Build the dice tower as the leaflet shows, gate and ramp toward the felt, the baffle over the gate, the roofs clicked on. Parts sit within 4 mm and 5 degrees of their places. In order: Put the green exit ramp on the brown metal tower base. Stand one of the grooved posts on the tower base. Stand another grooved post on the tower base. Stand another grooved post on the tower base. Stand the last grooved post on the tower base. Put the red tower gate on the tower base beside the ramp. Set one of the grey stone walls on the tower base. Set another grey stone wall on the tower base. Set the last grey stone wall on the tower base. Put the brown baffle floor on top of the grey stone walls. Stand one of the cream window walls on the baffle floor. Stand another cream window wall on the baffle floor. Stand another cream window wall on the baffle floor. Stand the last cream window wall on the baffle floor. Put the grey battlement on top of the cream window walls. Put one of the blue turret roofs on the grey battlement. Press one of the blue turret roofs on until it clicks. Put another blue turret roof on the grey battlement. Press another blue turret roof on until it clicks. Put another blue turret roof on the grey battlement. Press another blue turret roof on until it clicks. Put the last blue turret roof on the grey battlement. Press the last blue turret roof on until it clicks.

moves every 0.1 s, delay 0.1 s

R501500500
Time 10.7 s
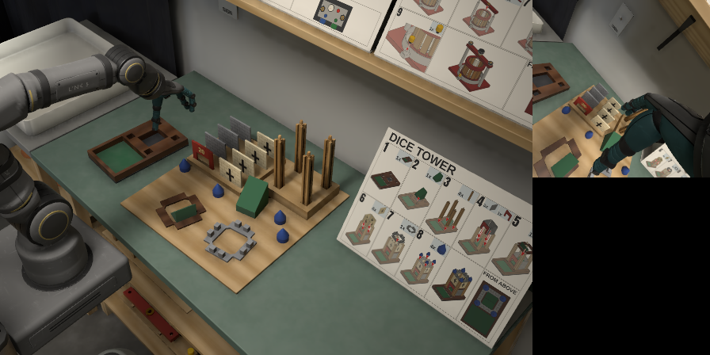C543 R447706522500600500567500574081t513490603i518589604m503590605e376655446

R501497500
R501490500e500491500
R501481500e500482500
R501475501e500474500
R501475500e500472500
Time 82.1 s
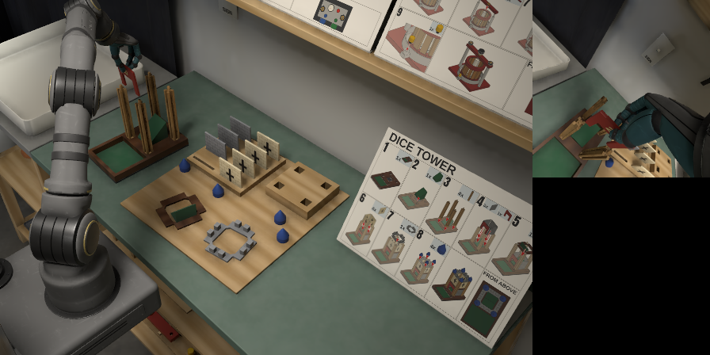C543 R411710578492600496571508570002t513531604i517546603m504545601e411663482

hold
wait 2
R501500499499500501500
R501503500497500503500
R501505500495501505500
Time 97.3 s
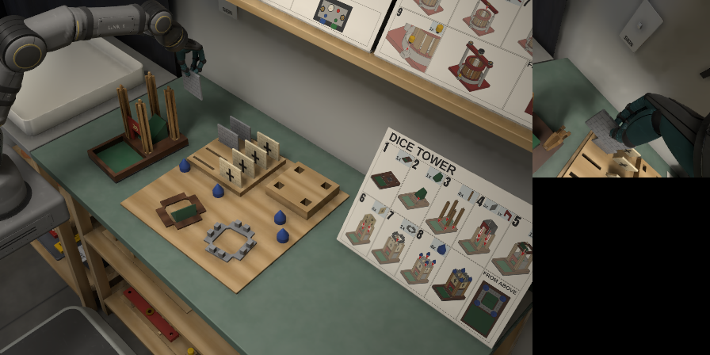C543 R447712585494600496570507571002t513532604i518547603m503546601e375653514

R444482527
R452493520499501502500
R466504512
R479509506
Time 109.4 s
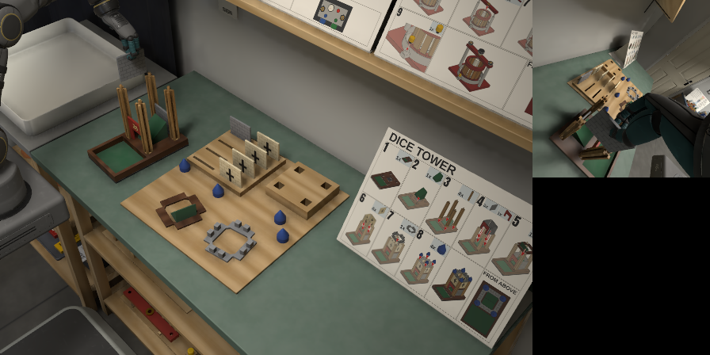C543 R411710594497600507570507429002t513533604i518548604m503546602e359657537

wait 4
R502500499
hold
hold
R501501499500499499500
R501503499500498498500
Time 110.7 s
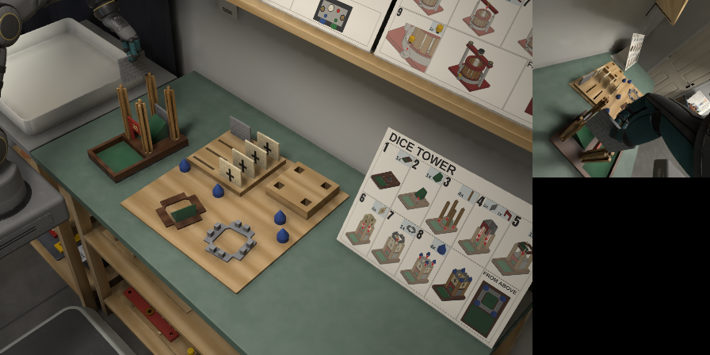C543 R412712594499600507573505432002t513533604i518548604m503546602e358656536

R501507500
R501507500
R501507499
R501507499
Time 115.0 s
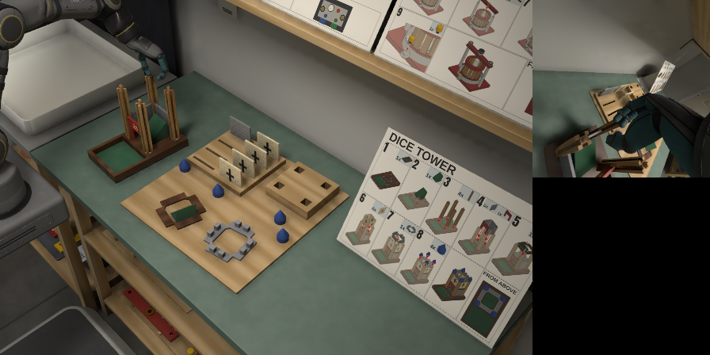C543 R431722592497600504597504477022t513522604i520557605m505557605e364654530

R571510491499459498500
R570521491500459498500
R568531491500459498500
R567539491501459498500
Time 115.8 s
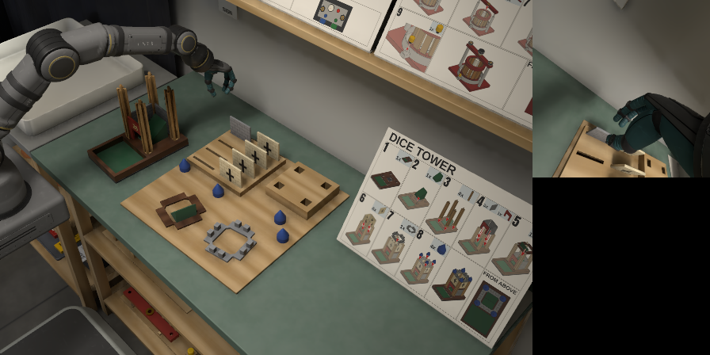C543 R473739586499600498579502561023t513522604i520557605m506558606e396676521

R525536496502486500500
R514528497501492500500
R505517499
R502509499
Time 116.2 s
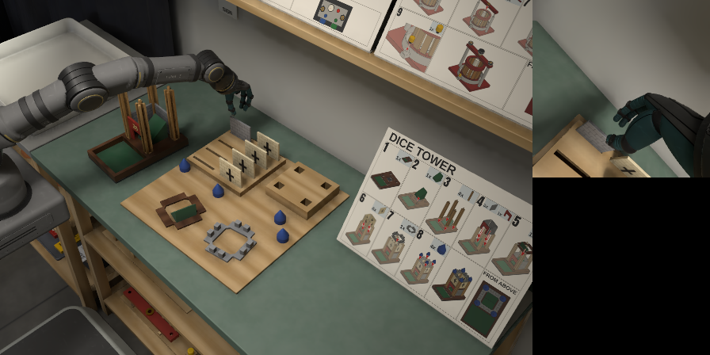C543 R482751585500600499568501574023t513522604i520557605m506558606e403688520

R500503500
hold
hold
hold
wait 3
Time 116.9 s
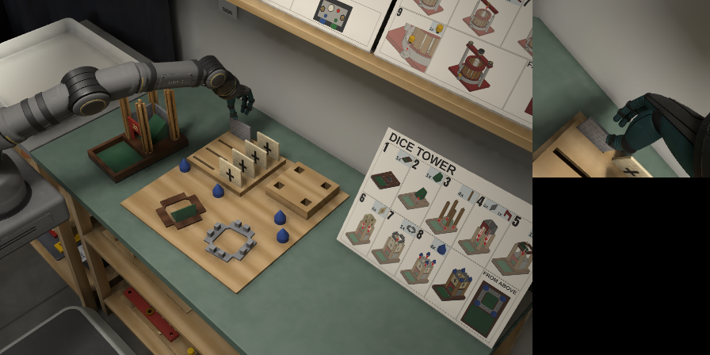C543 R482751585500600500568500574023t513522604i520557605m506558606e403688520

R499500500
hold
hold
R500499500
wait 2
R500509501t500502500i500497500m500497500
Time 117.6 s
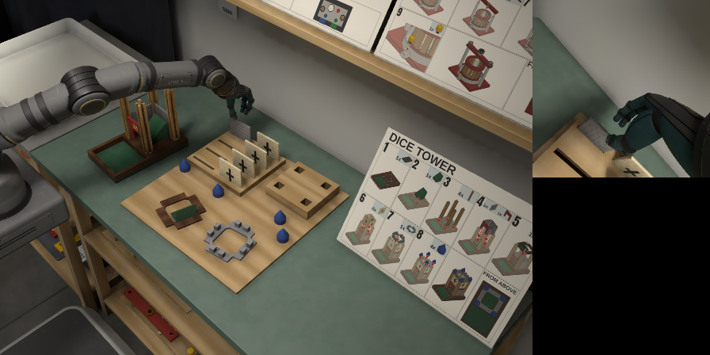C543 R481751585500600500568500574023t513522604i520557605m506558606e403688520

R500518501t500504499i500497499m499497499
R500524501t500502500i500498500m500497500
R500523500i500499500m500499500
R500515499t500504499i500498499m500497499
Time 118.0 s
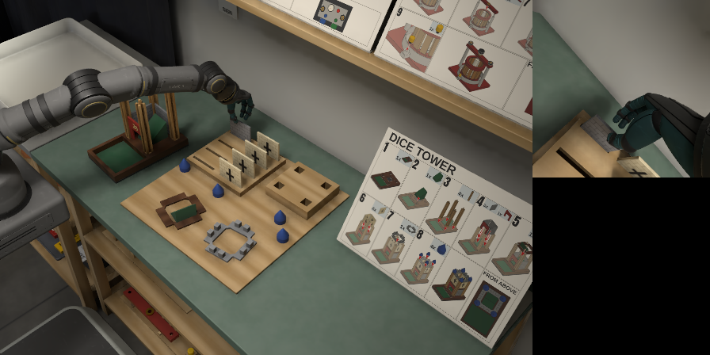C543 R481758585500600500568500574017t513524604i520554605m506554605e403691521

R500508499t499500500i500499500m500499500
Rt500503500i500498500m500498500
Rt500499501i500500501
Rt500501500
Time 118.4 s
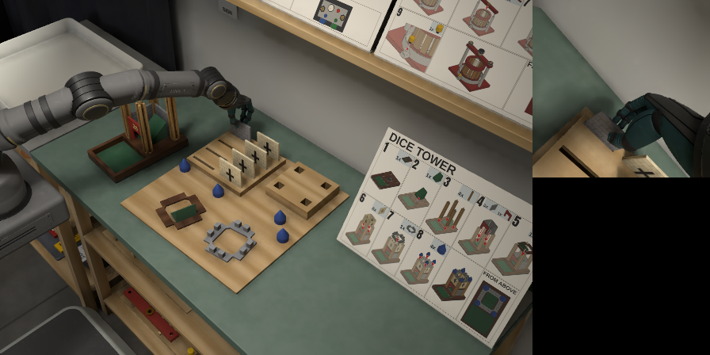C543 R481760585500600500568500574014t513526604i520553605m506552605e404692521

Rt500505499i499497499m500497499
Rt500505499i498495498m499496498
Rm499496498
Rt500504500i499496499m499496498
Rt500504500i499496498m499496498
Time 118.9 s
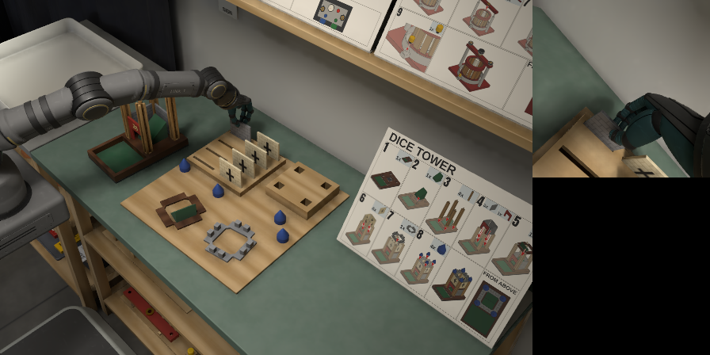C543 R481760585500600500568500574004t513531604i518548604m504548603e404692521

Ri500496498m499496498
Rt500505499i500496498m499496498
Rt500507498i500496498m500496498
Ri499496498m500496498
hold
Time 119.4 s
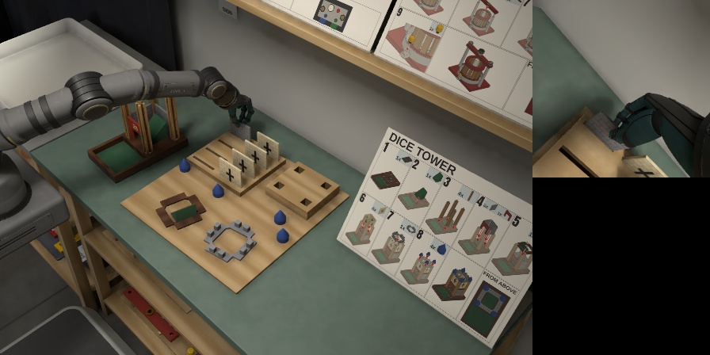C543 R481760585500600500568500574002t512531604i518546602m503546602e404692521

Ri499496498
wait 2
R500495500
R500489500
R500479500
R499471500500501500500
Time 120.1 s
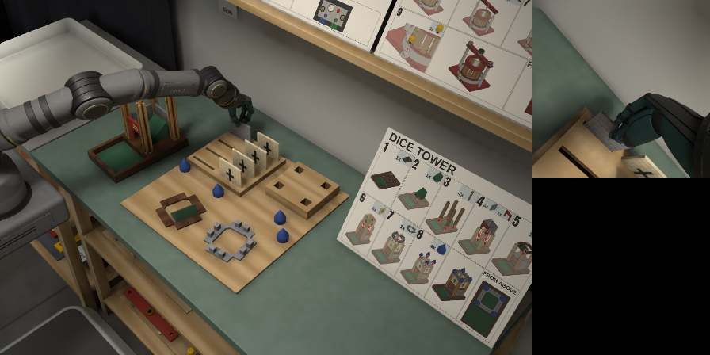C543 R481757585500600500568500574002t512531604i517546602m503546602e403691521

R498459498500508500500
R495447497500516501500
R488437493499526501500
R481431491499534502500e465447507
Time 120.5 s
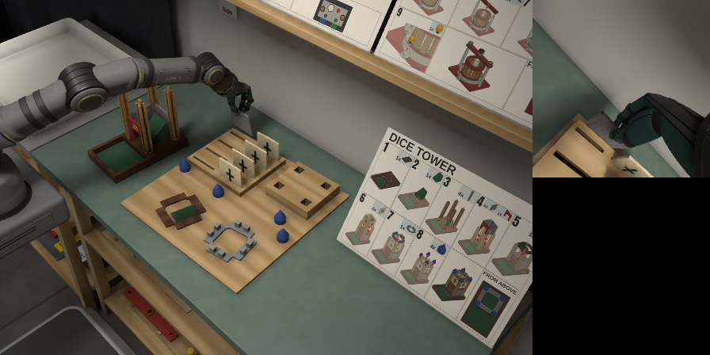C543 R480742584499600500577501564002t512531604i517545602m503545602e399680522

R475431488499539502500e459449509
R472434486500541502500
R468440486500541502500
R464445486500542501500
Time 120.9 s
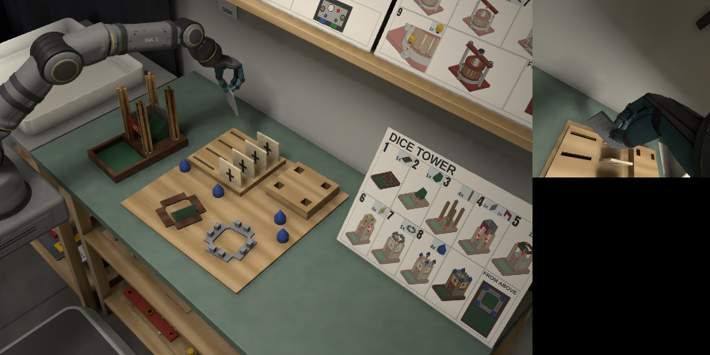C543 R473723581497600500595503531002t512531604i517545602m503545602e386665524

R459451487500542502500
R454456488500542502500
R447463489500541502500
R441471491500541502500
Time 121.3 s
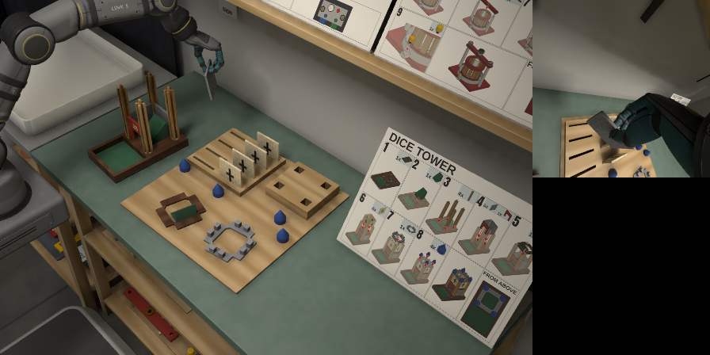C543 R457706577496600504598505480002t512531604i517545602m503545602e374657526

R434484494500540502500
R431497497500538502500
R437510500500533502500
R448518502500526502500
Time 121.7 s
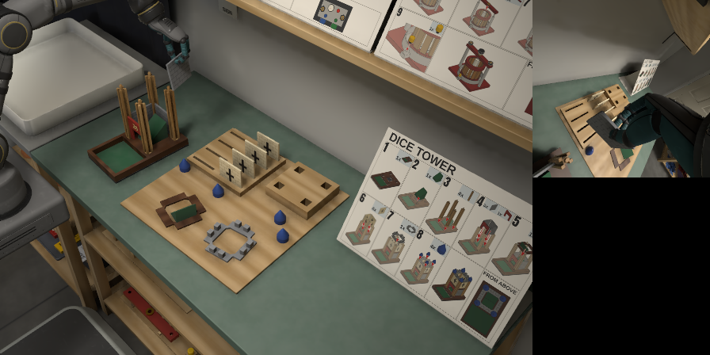C543 R439703576497600507584506445002t512531604i517545602m503545602e364652526

R465522503499518501500
R479521503499511501500
R490514502
hold
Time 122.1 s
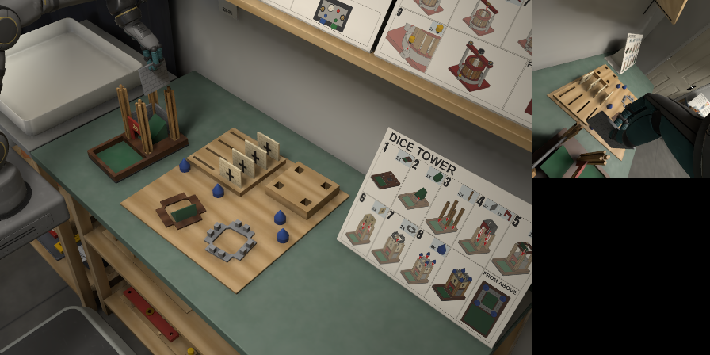C543 R427710577497600507570507429002t512531604i517545602m503545602e362652527

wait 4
R501500499
hold
hold
hold
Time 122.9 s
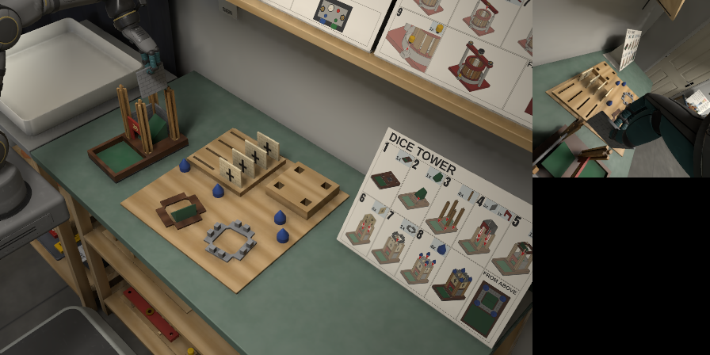C543 R427710577497600507570507429002t512531604i517545602m503545602e362652527

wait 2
R501501500502500502500
R502503500505500505500
R503506499508501508500
R503507498508501508500
R502508498
